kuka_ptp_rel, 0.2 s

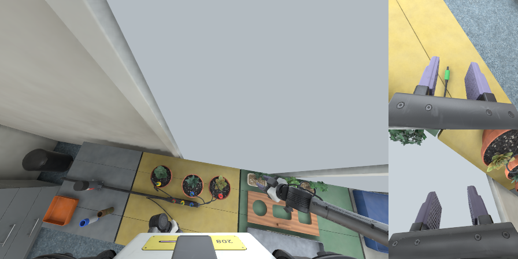R joints -39 81 -27 129 14 -29 34, 202 -357 301, 32 27 -91, -64 77 0, 44. L joints -44 2 -10 92 35 -87 39, -90 88 126, -60 -55 -59, -68 73 0, 44. Torso joints 719. Base. Head 0 69. Camera 216 0 1022, 36 0 -93, 0 -100 0

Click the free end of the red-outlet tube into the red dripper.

R: PTP_REL {A1 -0.16, A2 0.02, A3 0.03, A4 0.01, A5 -0.16, A6 0.03, A7 0.12}
L: PTP_REL {A1 3.40, A2 -0.51, A3 0.83, A4 -7.98, A5 1.22, A6 3.66, A7 -2.71}
L: GRIP(24.8)
